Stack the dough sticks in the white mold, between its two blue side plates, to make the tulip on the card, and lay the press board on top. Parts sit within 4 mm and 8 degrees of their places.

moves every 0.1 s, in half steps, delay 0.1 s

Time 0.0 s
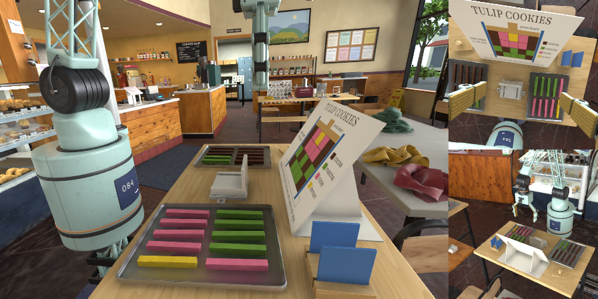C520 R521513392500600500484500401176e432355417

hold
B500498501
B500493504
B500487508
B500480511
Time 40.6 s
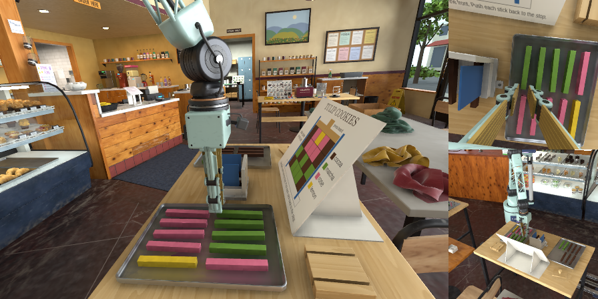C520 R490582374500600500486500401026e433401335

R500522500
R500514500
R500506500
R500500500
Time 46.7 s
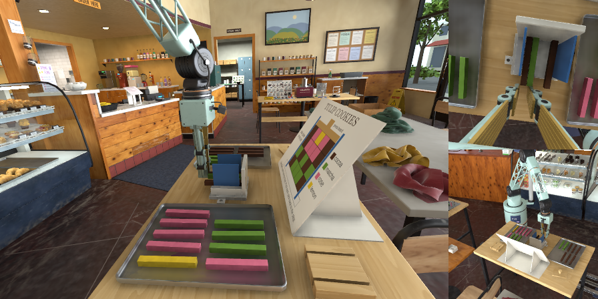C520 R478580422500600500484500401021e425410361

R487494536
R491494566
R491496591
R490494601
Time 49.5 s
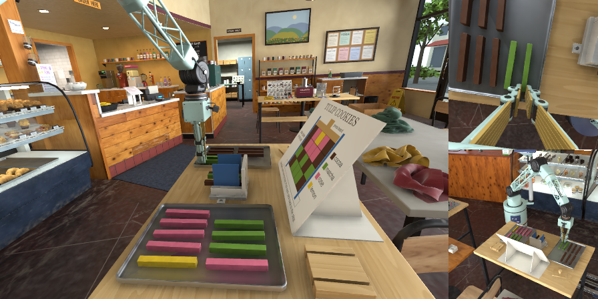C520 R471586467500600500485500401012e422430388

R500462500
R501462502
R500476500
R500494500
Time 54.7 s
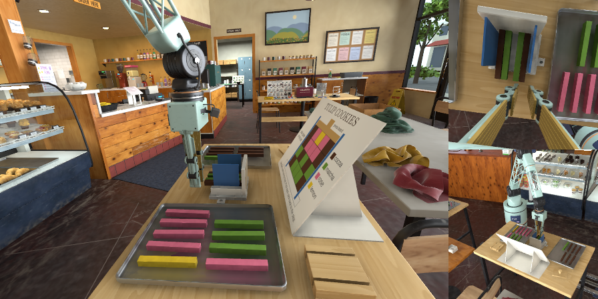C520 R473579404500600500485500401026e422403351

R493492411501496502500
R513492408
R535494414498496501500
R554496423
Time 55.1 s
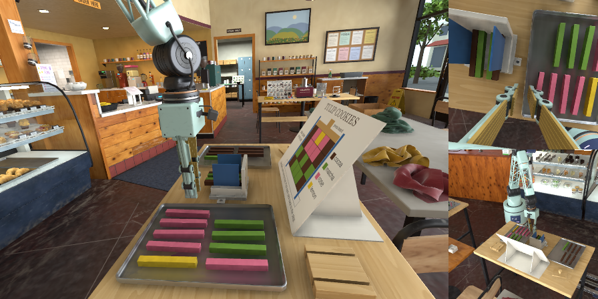C520 R474578385500600502487502401026e421397340

R563500430496496500500
R556506434
R543512439
R529514450
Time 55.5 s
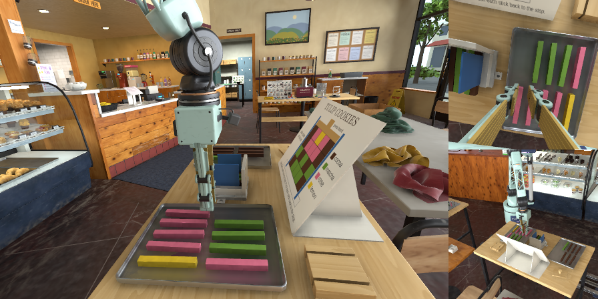C520 R486578370499600502490502401026e428397331

R516514465
R508508482
hold
hold
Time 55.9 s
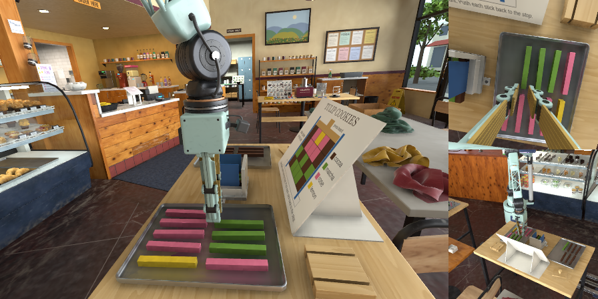C520 R489580364500600501490501401026e432398328

hold
R500514500
R500528500
R500530500
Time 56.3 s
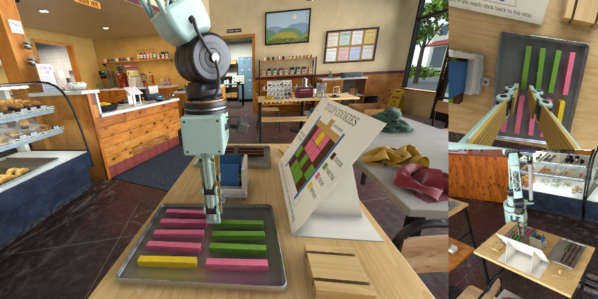C520 R489582363500600500490500401026e433399329

R498522501
R500514500
hold
R500500500
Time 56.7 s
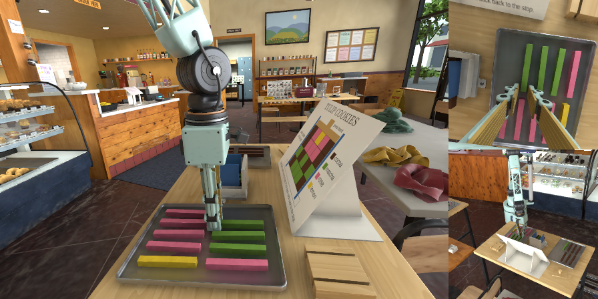C520 R489587364500600500490500401026e436402331

R500500500500500500485
hold
R500500500
hold
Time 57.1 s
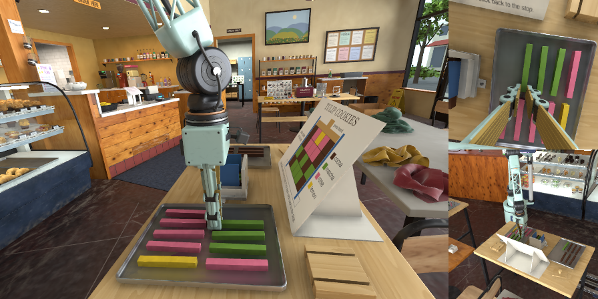C520 R489587363500600500490500401014e436402331

R500498500
R500486500
R500472500
R500462500
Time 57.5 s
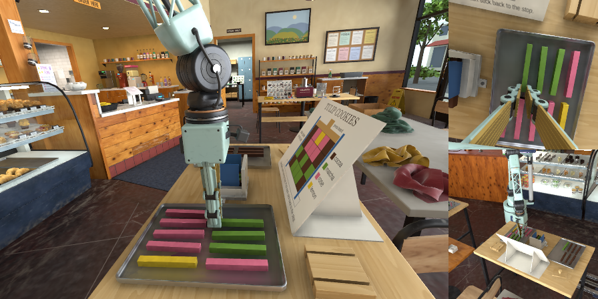C520 R489585364500600500490500401012e435401331

R500464500
R500478500
R500492500
hold
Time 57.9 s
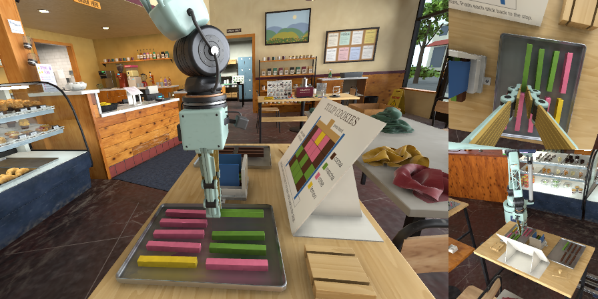C520 R489578363500600500490500401012e431397328

hold
R490482527
R480464556500502500500
R472452577
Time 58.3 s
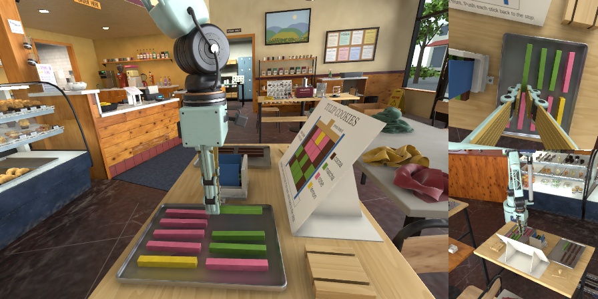C520 R487576367500600500489500401012e430397328

R471450585500504500500
R469446588
R468446587501504502500
R472450589
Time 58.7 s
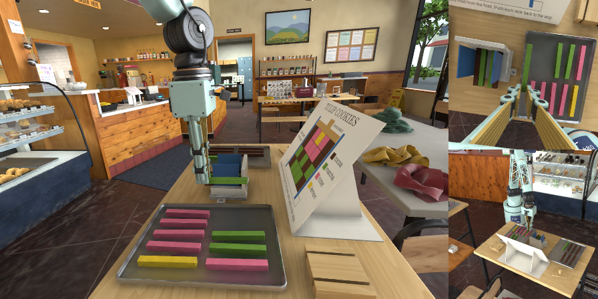C520 R481565385501600499487499401012e420394334

R475456594504504502500
R484472598
R495492596
R501522576
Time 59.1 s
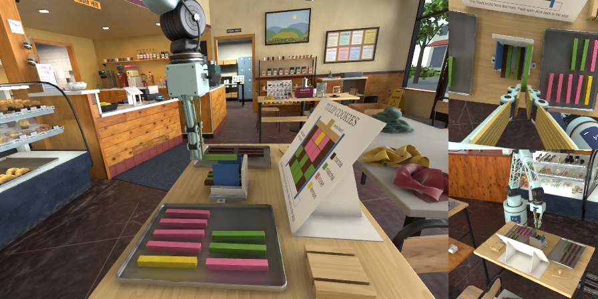C520 R476557406501600499484499401012e414394340

R501546548
R502564522
R501568506
R502562499
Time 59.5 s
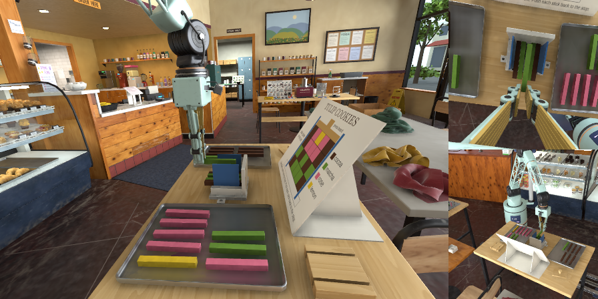C520 R476565415500600499484499401012e418401351

R499548498
R500528500
R500514500
R500510500
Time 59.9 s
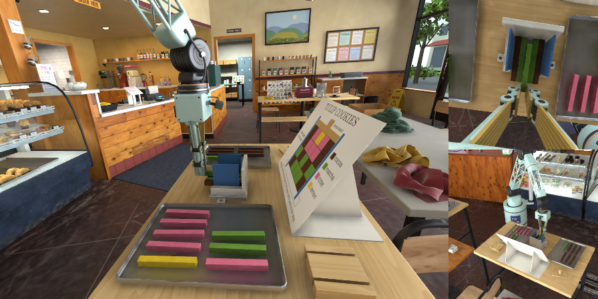C520 R476576415500600500484500401012e422405355

R500516500
R499518498
R499518498
R500512500
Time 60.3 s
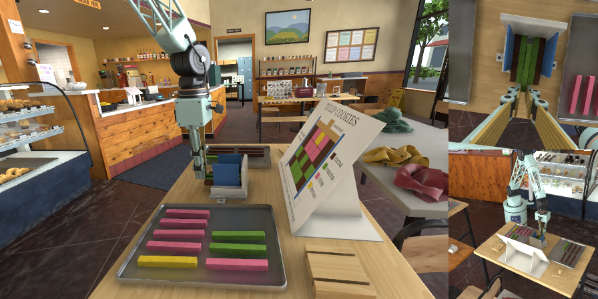C520 R476579415500600500484500401012e423406356

R500508500
R500502500
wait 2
R500502500500500500509
hold
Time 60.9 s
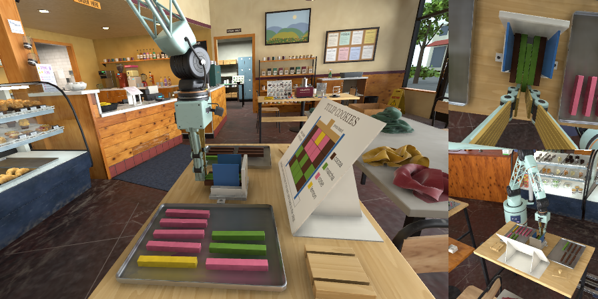C520 R476580415500600500484500401012e424407357

hold
hold
hold
hold
R489498502
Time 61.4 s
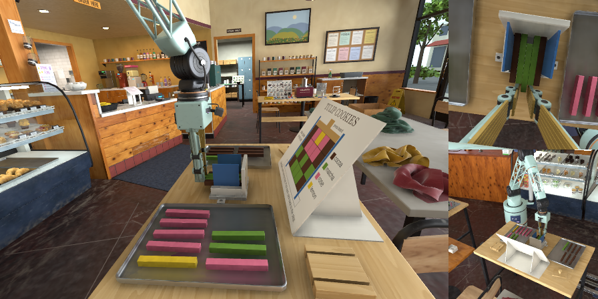C520 R476581415500600500484500401021e424407357

R466498506
R464498514
R484500524
R511502519
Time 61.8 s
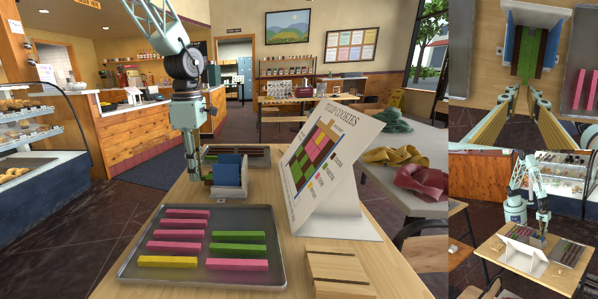C520 R471580416500600500484500401021e421406357

R529500506
R536498495
R526500494
R515500498
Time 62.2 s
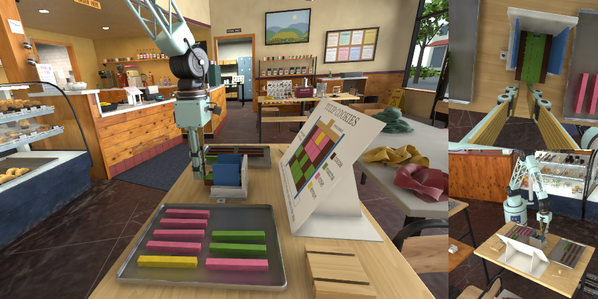C520 R475580418500600500484500401021e424408359

hold
R502500499
hold
hold
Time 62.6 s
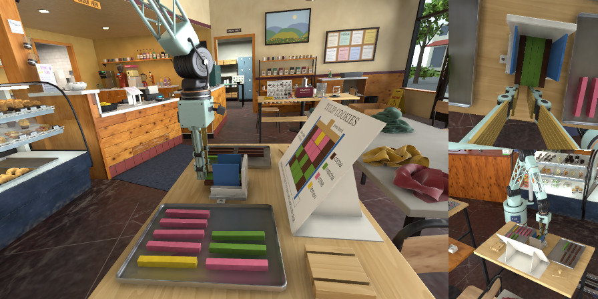C520 R477580418500600500484500401021e425408358

hold
R494498501
R489496509499500498504
R489496537
R495496570
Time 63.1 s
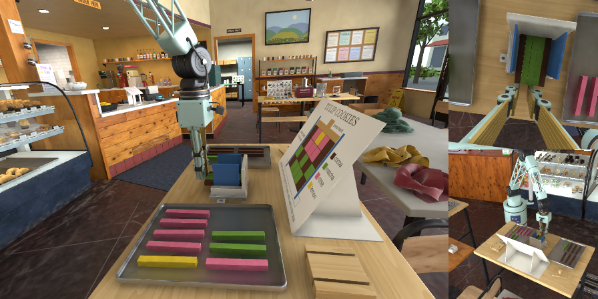C520 R476580418500600500484500401021e424408358

R498496594498502501500
R495496605
R496496610503502501500
R497496609
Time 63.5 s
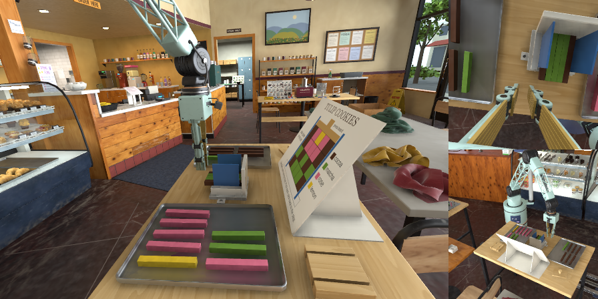C520 R475578437500600499483499401025e422414369

R498496610504502500500
R498498610
R497502604
R497508593503500498500
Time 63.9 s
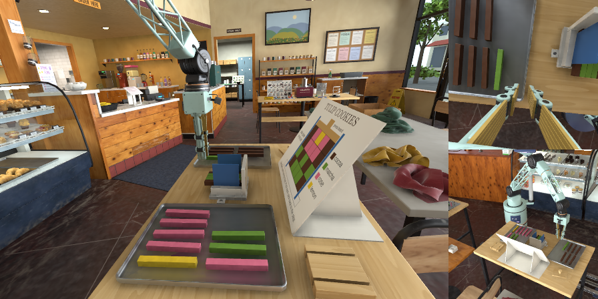C520 R474577460499600499482498402025e422424381

R498514571
R499516549
R501510525
hold
